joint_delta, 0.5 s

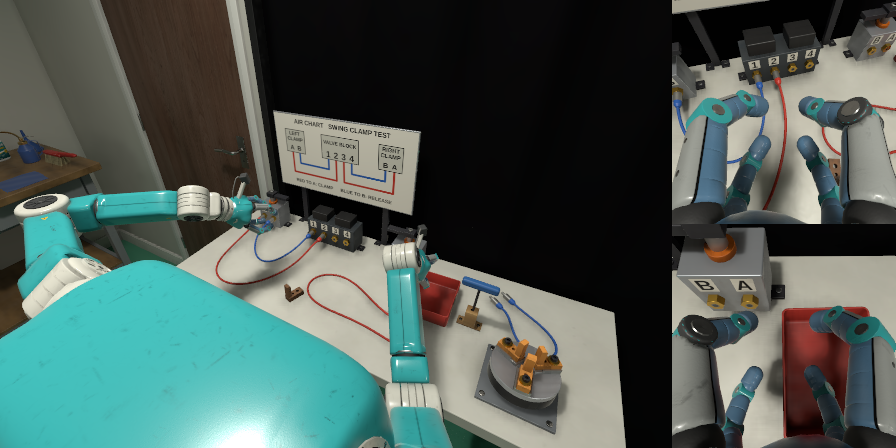R joints 43 -9 -12 80 -14 -76 160, 635 -69 99, 73 3 -68, -46 -71 -53, 57, tips 0 -36 123, 35 0 123, 0 35 123, -36 0 123. L joints 33 86 -33 129 -134 45 10, 502 326 218, 81 -24 -54, 19 -77 61, 37, tips 0 25 123, 25 0 123, 0 -25 123, -25 0 123. Torso joints 487. Base. Camera -71 -268 719, 70 45 -55, 52 -85 -4

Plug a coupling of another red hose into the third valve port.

R501504493523505476501492t500508500i492500500m500494500r508500500 L510489489496510489475510t500509500i508500501m500492500r492500500 B500500500
